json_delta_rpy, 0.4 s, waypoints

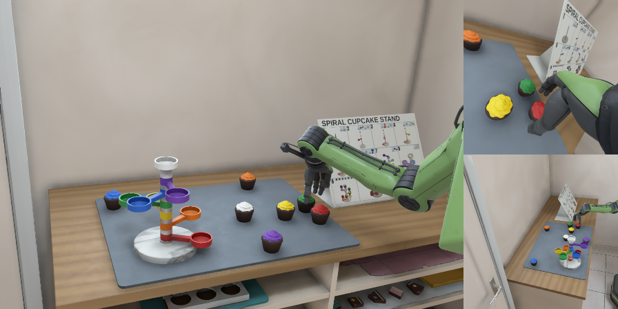R 488 -516 99, 2 3 -100, -5 -100 -3, 74, tips 15 2 124, 23 92 125, 6 92 125, -10 40 66. Base. Camera 133 739 671, 42 -84 -34, -88 -46 5

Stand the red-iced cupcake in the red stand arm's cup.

{"arm": {"position": {"x": -26.3, "y": -17.3, "z": -14.7}, "rotation": {"roll": -1.8, "pitch": 1.1, "yaw": -4.8}, "grip": 0.78, "thumb": {"thumb_x": 0.1, "thumb_y": -0.3, "thumb_z": 0.0}, "index": {"index_x": 0.0, "index_y": 0.2, "index_z": 0.0}, "middle": {"middle_x": 0.0, "middle_y": -0.5, "middle_z": 0.0}, "ring": {"ring_x": 0.0, "ring_y": 0.4, "ring_z": -0.7}}}
